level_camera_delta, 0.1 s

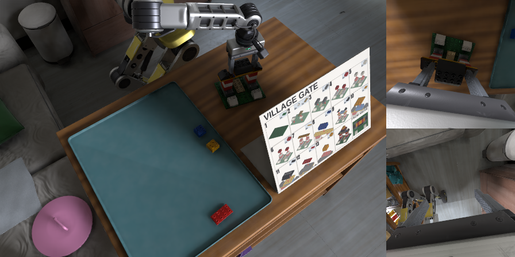R -697 847 1261, 0 100 0, -56 0 83, 110. L 137 822 728, 1 100 -1, -95 0 -31, 73. Base. Camera 1735, -4 86 51, 100 4 0

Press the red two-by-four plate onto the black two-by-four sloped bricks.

R500501500500500500500 L501471497499499499500 B500500500
